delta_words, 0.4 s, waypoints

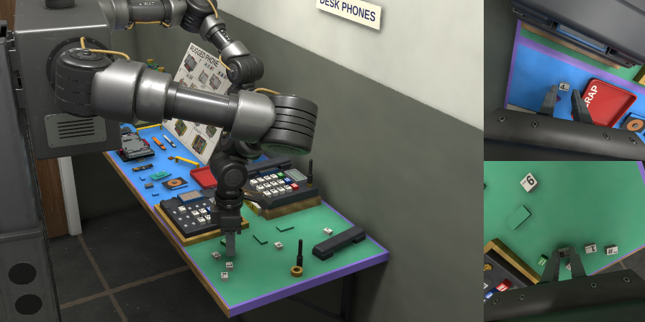R -31 857 1227, 0 100 0, 6 0 -100, 19. L 3 840 1646, 0 100 0, -80 0 -60, 28. Base. Camera 881, 0 45 89, 100 0 0

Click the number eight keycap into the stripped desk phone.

R left 31 up 43 away 35 ccw 8 close 19 L right 0 B500500500
